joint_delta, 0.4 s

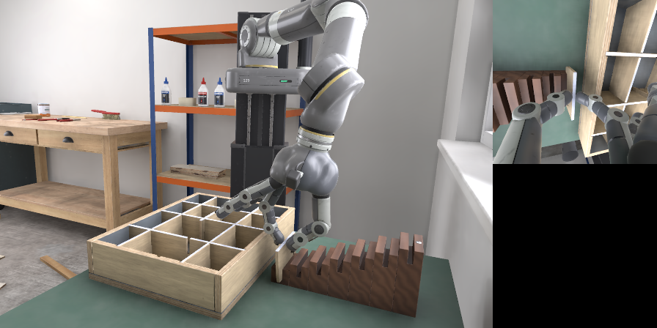R joints -37 83 -47 62 24 70 84, 708 108 77, -8 -21 -97, -30 -93 23, 4, tips 0 -17 174, 30 122 159, 0 11 175, -30 118 163. Torso joints 915. Camera 1328 100 332, -98 -11 -19, -11 99 3

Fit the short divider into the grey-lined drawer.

R501503501498503496502509t500497501i500502498m500506503r500503497
